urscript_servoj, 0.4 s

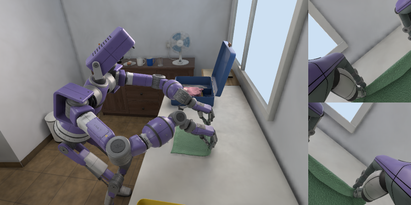R joints 100 33 -68 88 29 -61 51, 701 -106 67, 30 0 -95, 95 12 30, 0, tips 16 40 125, 22 53 126, 2 49 125, -13 47 121. L joints 106 28 -76 87 28 -64 60, 698 69 66, 31 1 -95, -95 9 -30, 0, tips 15 -37 125, 21 -52 126, 1 -50 125, -13 -47 122. Torso joints 340. Base. Camera 631 -801 690, -24 84 -49, 97 23 -7
servoj([1.7480, 0.5692, -1.1878, 1.5405, 0.5125, -1.0672, 0.8929]) # right
rq_move(255) # right
set_thumb([0.016, 0.040, 0.125]) # right
set_index([0.022, 0.053, 0.126]) # right
set_middle([0.002, 0.049, 0.125]) # right
set_ring([-0.013, 0.047, 0.121]) # right
servoj([1.8417, 0.4969, -1.3348, 1.5225, 0.4903, -1.1095, 1.0542]) # left
rq_move(255) # left
set_thumb([0.015, -0.037, 0.125]) # left
set_index([0.021, -0.052, 0.126]) # left
set_middle([0.001, -0.050, 0.125]) # left
set_ring([-0.013, -0.047, 0.122]) # left
set_torso([0.340])
set_base([0.000, 0.000, 0.0000])

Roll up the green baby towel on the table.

servoj([1.6726, 0.6175, -1.1849, 1.6572, 0.3320, -1.0380, 1.0046]) # right
set_thumb([0.020, 0.079, 0.104]) # right
set_index([0.019, 0.030, 0.115]) # right
set_middle([0.004, 0.039, 0.119]) # right
set_ring([-0.013, 0.048, 0.122]) # right
servoj([1.7814, 0.5446, -1.3484, 1.6440, 0.3016, -1.1108, 1.1730]) # left
set_thumb([0.020, -0.076, 0.105]) # left
set_index([0.018, -0.026, 0.114]) # left
set_middle([0.005, -0.039, 0.119]) # left
